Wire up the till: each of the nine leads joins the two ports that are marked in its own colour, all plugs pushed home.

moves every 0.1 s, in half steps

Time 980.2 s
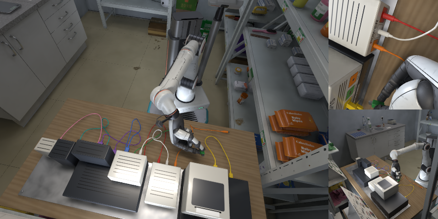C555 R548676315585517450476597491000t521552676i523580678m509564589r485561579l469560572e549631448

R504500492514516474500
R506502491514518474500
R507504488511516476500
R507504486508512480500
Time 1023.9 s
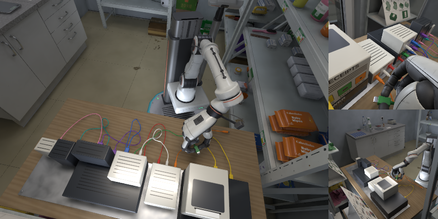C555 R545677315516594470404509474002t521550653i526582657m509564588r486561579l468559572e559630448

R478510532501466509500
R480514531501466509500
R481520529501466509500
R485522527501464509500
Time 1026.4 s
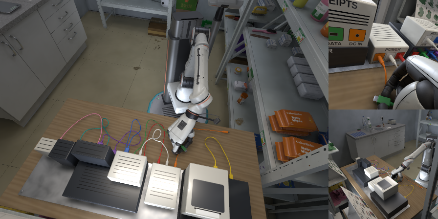C555 R535702325515597479421500439003t523549654i525583657m509564588r486561579l468559572e557628465

R501508502
hold
R498502501
hold
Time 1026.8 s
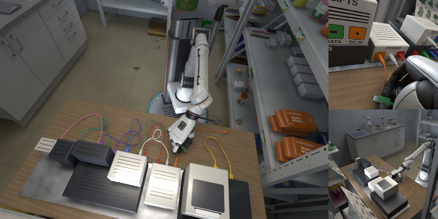C555 R535703325515597479421499439003t523549654i525583657m509564588r486561579l468559572e557628465

hold
hold
Rt502504499i501495498m500499502r500500501l501500501
Rt501500500i500500499m500498507r500499502l501499502
Rt501495500i499506499m500496512r500498507l501497507
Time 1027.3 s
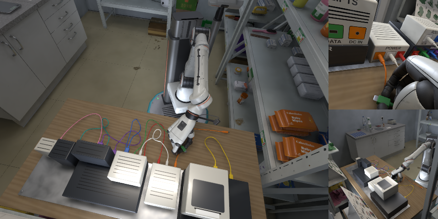C555 R535703325515597479421499439003t524548654i525583656m509562593r486560581l469558573e557628465

Rt501493500i499508500m500499510r500497508l501497511
Rt500493500i499508500
Ri499506501m500500503r500500503
Rt500497501i499504501m499500503r500500503l501500502
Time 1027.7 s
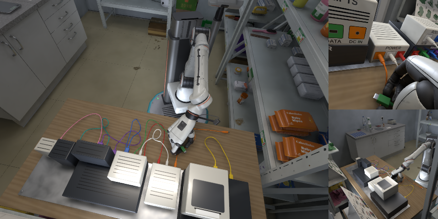C555 R535703325515597479421499439014t524541654i524592656m509561602r486558589l469556583e557628465

Rm499500503r500500503
Rm500501503r500500503
Rr500500503
Rr500499502
Rt500503499i500498499
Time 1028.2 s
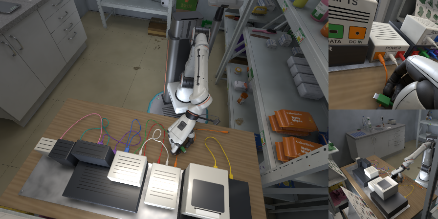C555 R535703325515597479421499439015t524541655i524593657m509562605r486557593l470556584e557628465

Rt500507498i501494498m500500496r500500497l500500497
R500492500499500498500t501511496i502491496r500500496l501500496
R501480502498498497500t501510497i502491497m500500495r500500496l501501496
R499466503497496495500t501505499i501495499m500500495r500500496l501501496
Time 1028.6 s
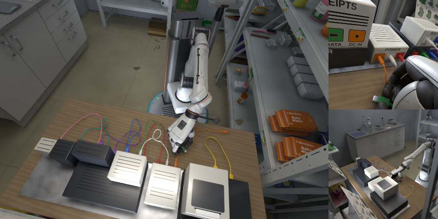C555 R535701325516596479421500439002t525550652i526585653m509562601r486557590l470556581e557628465

R496456505495494496500t500500501i500500501r500500496
R492452510495494496500t499496502i499503502m500500496r500501496l501501497
R491452516494494494500i499504502m500501496l500501497
R489460517494494494500t499495502i499504502m500500509r500500507l500499506
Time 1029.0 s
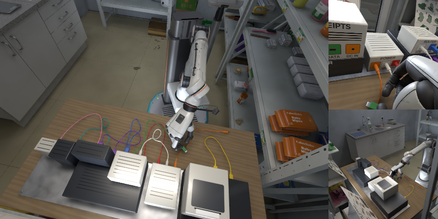C555 R534691327521595475424500435007t525547654i525588656m509562595r486558585l470557576e558628470

R492470513495496496500t500495501i499504501m500500509
R493484507m499500508
R498492504m499500503r500500503l500500502
Rl500500501
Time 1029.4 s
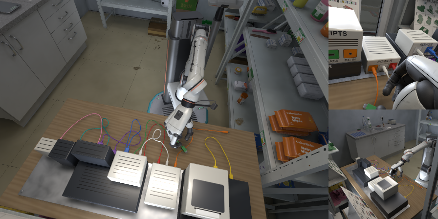C555 R533687328523594474425500434012t525543655i525591657m509561605r486557593l470556584e559628472

Rm500500501
R502484499
R505460497
R505462497
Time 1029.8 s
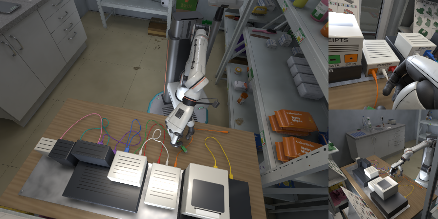C555 R533683328523594474425500434013t525543655i525591657m509561606r486557594l470556584e559628472

R503484498
hold
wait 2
Rt500498503i499503504
Rt500486514i497517516
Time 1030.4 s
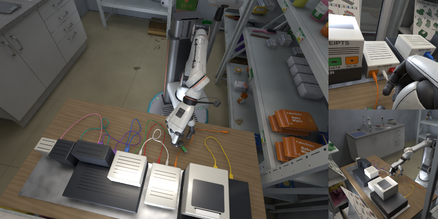C555 R533682327523594474425500434013t525542656i524592658m509561606r486557594l470556584e558628471

Rt500466522i496538521
Rt501451517i497543514
Rt499462506i500535502
Rt497478498
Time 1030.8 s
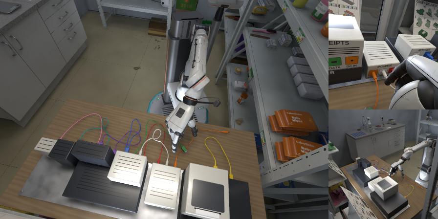C555 R533682327523594474425500434078t525499678i520636679m509562606r486557594l470556584e558628471

Rt496490497i501508498
hold
hold
Rt500499500
hold
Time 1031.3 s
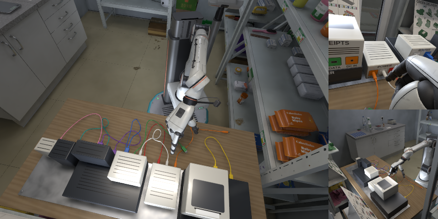C555 R533682327523594474425500434100t521484675i521648676m509562606r486557594l470556584e558628471

Rt500510502i500491502
R498498501500496500500t500515502i500485502
R498498501500492500500t500516501i500483501
Rt500511500i500487500
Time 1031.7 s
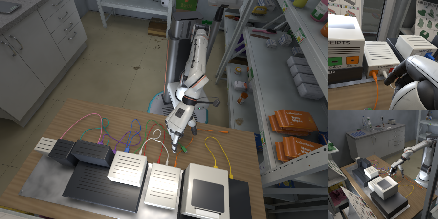C555 R533681327523594475427500432077t521498677i521633678m509562606r486557594l470556584e558628471

R499500503500498500500t500511500i500488500
Rt500512500i500487500
R498502504t500512500i500488500
Rt500510500i500488500
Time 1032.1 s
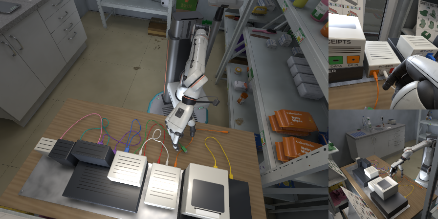C555 R533682328523594475427500431058t521511677i521618678m509562606r486557594l470556584e559628472

R498502504t500510500i500488500
R498500504t500510500i500488500
R498502504t500510500i500488500
R496502505t500510500i500488500
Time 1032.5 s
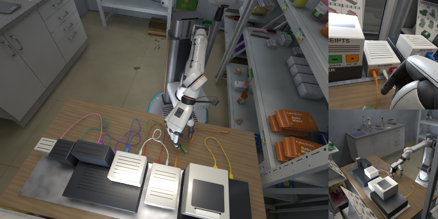C555 R533682328523594475427500431035t521525677i521602678m509561606r486557594l470556584e559628472

R496502505t500510500i500488500
R496502505t500511500i500488500
R496504505t500511500i500494500
R496504505t500512500i500494500
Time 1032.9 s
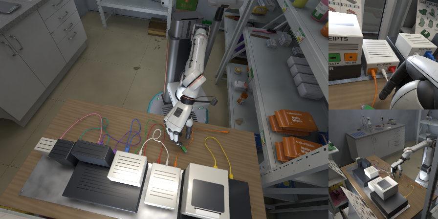C555 R532683329523594475427500432015t521538677i522588678m509561606r486557594l470556584e559628473

R496504505t500502499i500496499
R496504508t501506498i502489498m500500497r499500497l501500498
R496504508t500504500i500499500m500501500r499500500l501500500
R496504508t500506499i500496499m500500499r500500499
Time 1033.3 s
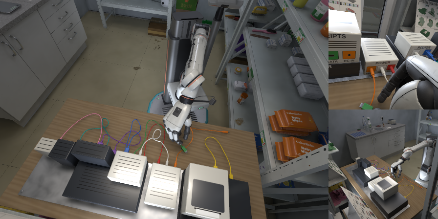C555 R531684331523594475427500431004t522546676i523580677m509562604r486557592l470556583e559629474

R494506509t499498501i499505501m500500502r500500501
R494506509t500499500i500502500m500500501l500500501
R494506509t500500501i500504501r500500501
R494506509
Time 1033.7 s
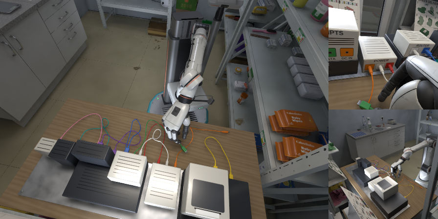C555 R530686332523594475427500432005t521546676i523584678m509562606r486557594l470556584e560629475

R492506510
R492508510i499501500
R492508510
R492506510
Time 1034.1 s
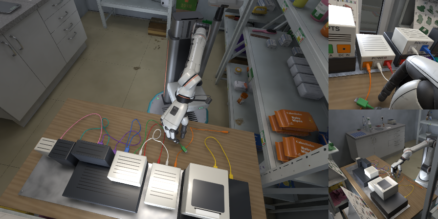C555 R528687334524594475427500431004t522548677i522585678m509562606r486557594l470556585e560629477

R492506510
hold
R499502503
hold
hold
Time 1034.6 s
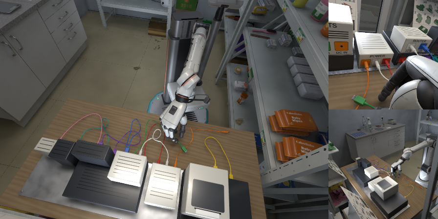C555 R527689336523594475427500432004t522548677i522585678m509562606r486557594l470556585e561629478

R513508484497504499500
R525518469493510497500
R524536472492514498500
R515542483492512498500
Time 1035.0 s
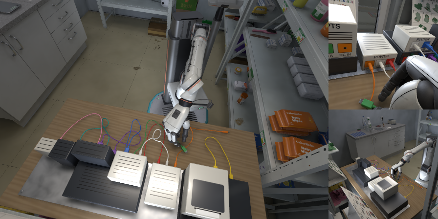C555 R531693331523593470423498436004t522548677i522585678m509562606r486557594l470556585e559629476

R507532493494508499500
R502514499
R499506503
hold
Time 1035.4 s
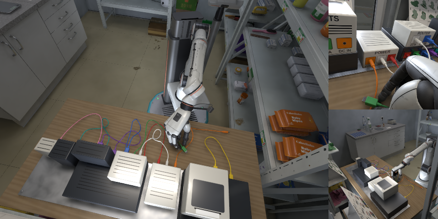C555 R532697330522592467421497439004t522548677i522585678m509562606r486557594l470556585e559629476

hold
R500500500
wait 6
R502500499t500506500i501496500
hold
R502500499t500506500i501496500
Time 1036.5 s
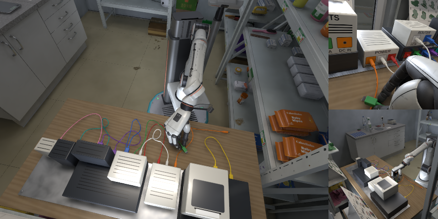C555 R532697329522592467421497439000t522553677i523582678m509562606r486557594l470556585e559629476

Rt499505500i500496500
Rt500505499i500496500
Rt499505499i500495500
Rt500504499i500496499
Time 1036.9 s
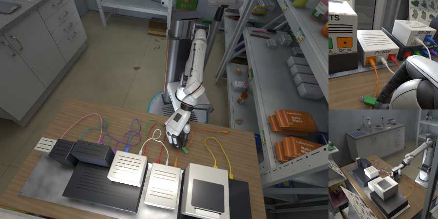C555 R532697329522592467421497439000t522555677i523579679m509562606r486557594l470556585e559629476

Rt501510497i502491497m500500496r500500497l500500497
Rt501516495i503485495m500499495r500500496l501500496
R500498500t501519493i503482493r500500496l501501496
R500496500t501519493m500500495r500500496l501501496
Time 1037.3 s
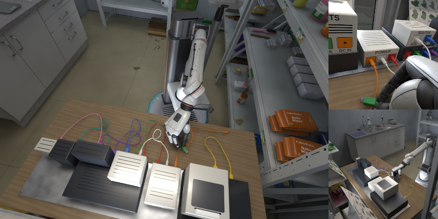C555 R532697329522592467421497439000t522557677i523578679m509561601r486557590l470556581e559629476

R500492500i503482493m500500495r500500496
R500490500r500501496l501501497
R500488500m500500496r500501496l500501497
R501484502m500500496r500501496l500501497
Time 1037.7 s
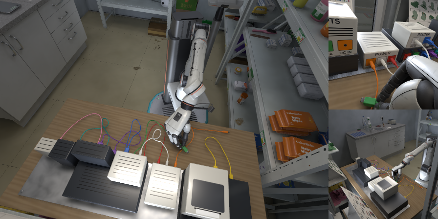C555 R532696329522592467421497439000t522557677i524578678m509562596r486558585l470558577e559629476

R503478501
R504472499m500500496r499501496l500501497
R507468500
R507466500m500501497r499502498l500501498
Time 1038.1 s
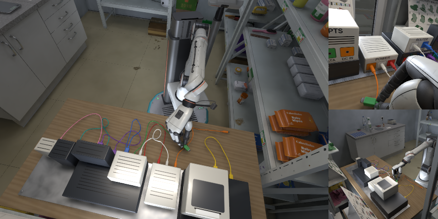C555 R534689329522592467421497439000t522557677i524578678m509562591r486559581l469559573e559629476

R503476501
Rm500502498r500502499
hold
hold
R503484501499506498500
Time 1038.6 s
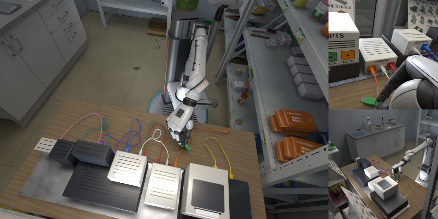C555 R534688329522592467421497439000t522557677i524578678m509564589r486560580l469559572e559629476

R508470502497514499500
R513462501496524501500
R514464500496532501500
R518466495494534499500
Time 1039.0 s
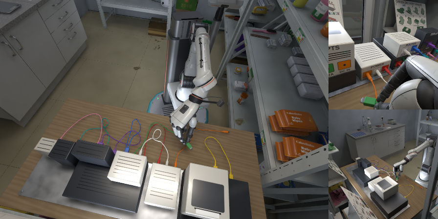C555 R536680329516591461412496453000t522557677i524578678m509564589r486561580l469559572e558629477

R525470491496536498500
R529474486496536498500
R533482481496536501500
R535488477496536501500
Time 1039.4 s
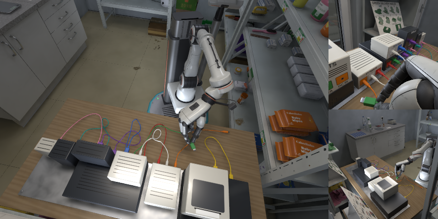C555 R541675326506589455402495478000t522557677i524578678m509564589r486561580l469559572e557628469

R537492476494536499500
R537496476494536499500
R535496474496536498500
R536498471496536498500
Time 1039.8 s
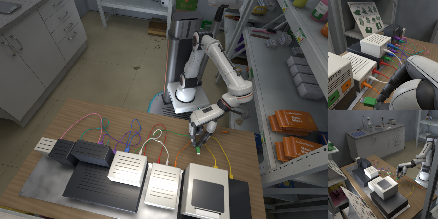C555 R548673320493587451400495506000t522557677i524578678m509564589r486561580l469559572e561629455

R536500471494536499500
R532504472494530499500
R524506472497522499500
R515508473
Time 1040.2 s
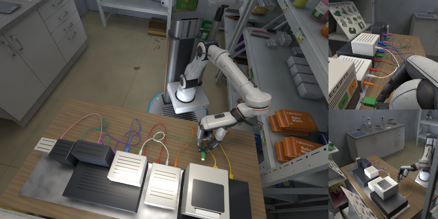C555 R554673314482585450404496528000t522557677i524578678m509564589r486561580l469559572e567633439

R511508476
R504504488
hold
hold
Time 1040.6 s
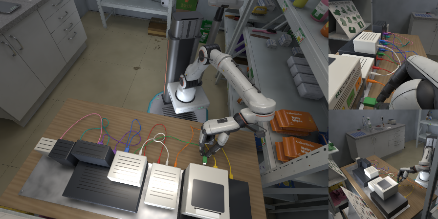C555 R555674311482585451404496529000t522557677i524578678m509564589r486561580l469559572e568635435

hold
hold
hold
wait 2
R496494491502502499500
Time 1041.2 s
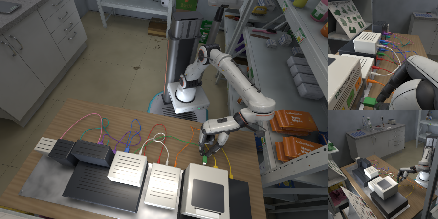C555 R555674311482585451404496528000t522557677i524578678m509564589r486561580l469559572e568635435

R496492479
R497494473503502498500
R496496476503502498500
R496496486
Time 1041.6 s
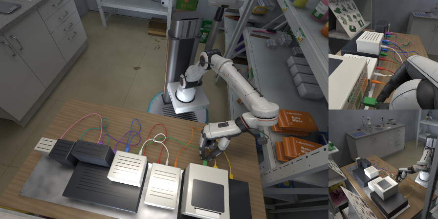C555 R554673306483587453405497530000t522557677i524578678m509564589r486561580l469559572e569638428

R498498497
R498496501497500499500
hold
hold
R499500503
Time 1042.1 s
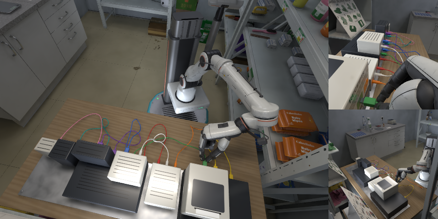C555 R554673305483586453405497530000t522557677i524578678m509564589r486561580l469559572e569638427

R501500502
R500500500
R499498498
R497498499
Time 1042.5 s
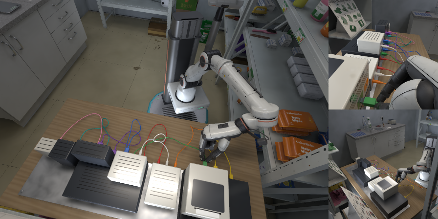C555 R554674304483586453405497530000t522557677i524578678m509564589r486561580l469559572e570639427

R497498499
R499498498
R498498497
hold
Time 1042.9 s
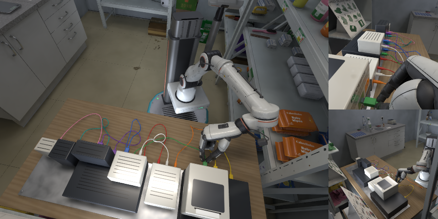C555 R554673304483586453405498530000t521557676i524578678m509564589r486561580l469559572e570639427

hold
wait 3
R499500498
R498498497
R498498494
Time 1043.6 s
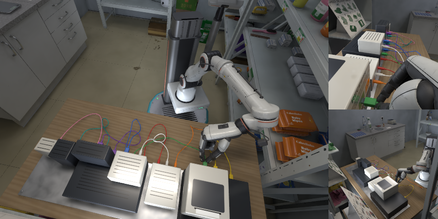C555 R554673304483586453405498530000t521558676i524578678m509564589r486561580l469559572e570639426

hold
R498500494
R497500492
hold
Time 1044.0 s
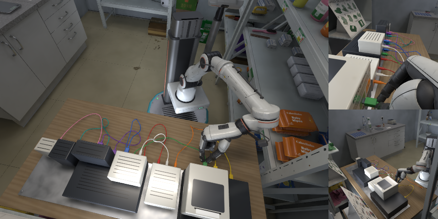C555 R554673303483587453405498531000t520558676i523579679m509564589r486561580l469559572e570639425

hold
R497502495
hold
R497502492
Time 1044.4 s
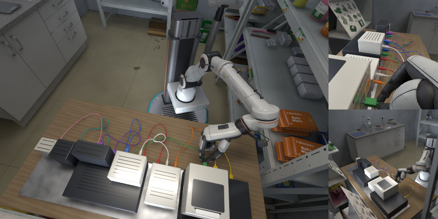C555 R554673303483587453405498531000t519558676i523579679m509564589r486561580l469559572e570639425

hold
R496500491
hold
R498502489
R498502489
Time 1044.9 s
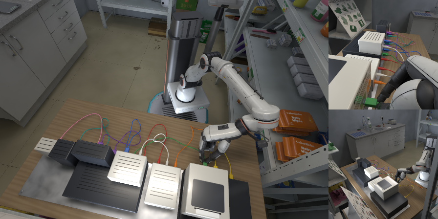C555 R554673303483587453405498531000t519558676i523579679m509564589r486561580l469559572e570640425

hold
hold
hold
R499502491500500500500
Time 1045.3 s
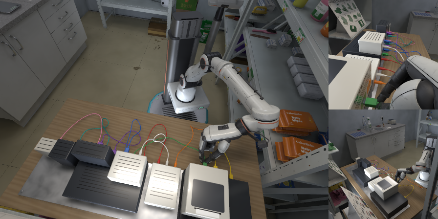C555 R554673303483587453405498531000t519558676i523579679m509564589r486561580l469559572e570640424

R501502490500502500500
R499504488
hold
R497504488
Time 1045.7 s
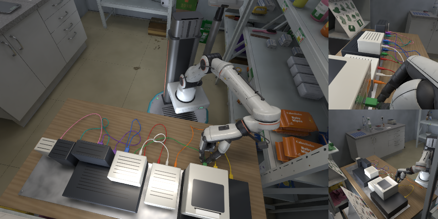C555 R554673302482587454405498532000t518559676i523579679m509564589r486561580l469559572e570641423

R498502487
R497502485
hold
hold
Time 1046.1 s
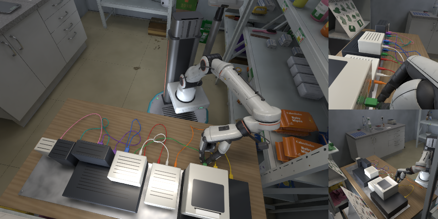C555 R554673302482587454405498532000t518559676i523579679m509564589r486561580l469559572e571641422

hold
R499502491
hold
Rt505516495i503481493
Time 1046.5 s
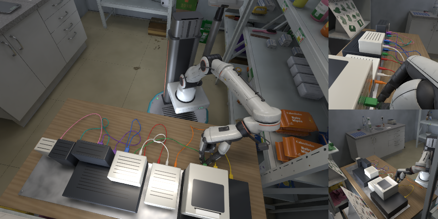C555 R554673301482587454405498532000t518559676i523580679m509564589r486561580l469559572e571641422

R498502497t504510497i502487495m500500503r500499502l501499502
R498500501t503497499i500498498m500498509r500497509l501499505
R499500503t503489500i499506499m500496512r500498507l501497510
R500500500500500500500t503488501i499507500m500499511l500498506
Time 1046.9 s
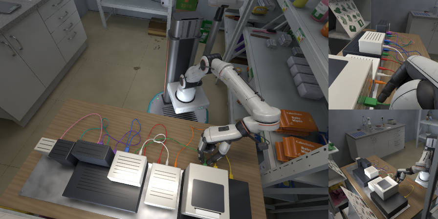C555 R554674301482587453405497532000t521552676i523582677m509561599r486558587l470557580e570641423

Rt502489502i499507501m500500507r500498505
Rt500496501l500500503
Rt499500500i500501500m500500503r500499504
Rt500502500i500499500r500501502
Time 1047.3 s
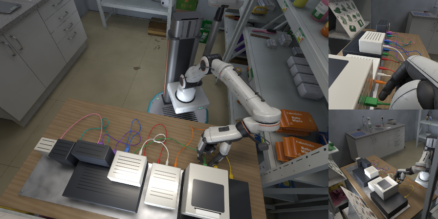C555 R554674301482587454405497532007t521546677i522587678m509562605r486556592l469556584e571641422

Rr500501502l501499501
Rl501499501
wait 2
R499482510
R502464518
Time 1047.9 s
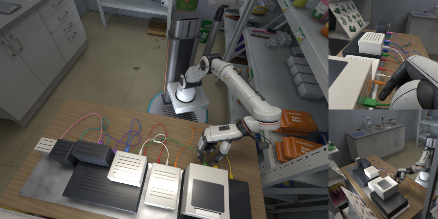C555 R554673302482587454405497532006t521547677i522586678m509562606r486557594l470555585e570641423

R506448530
R511448538
R514448546
R516454549
